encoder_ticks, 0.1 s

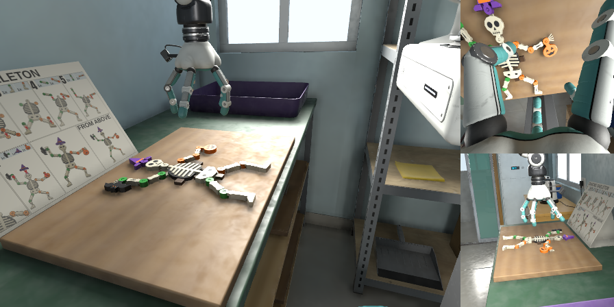R joints 10 32 105 0 43 145, 580 -91 159, 0 0 -100, -91 -42 0, 114, tips 0 -65 147, 111 -36 131, 38 53 147, -38 53 147, -112 -36 130. Torso joints 712. Base. Camera 270 527 325, 33 -86 -39, -94 -35 -4
2162,2411,3239,2045,2540,3703,114,0,-65,147,111,-36,131,38,53,147,-38,53,147,-112,-36,130,712,0,0,2048

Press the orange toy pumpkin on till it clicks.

2152,2402,3250,2044,2539,3799,134,0,-77,147,113,-37,129,45,62,147,-45,62,147,-112,-36,129,712,0,0,2048
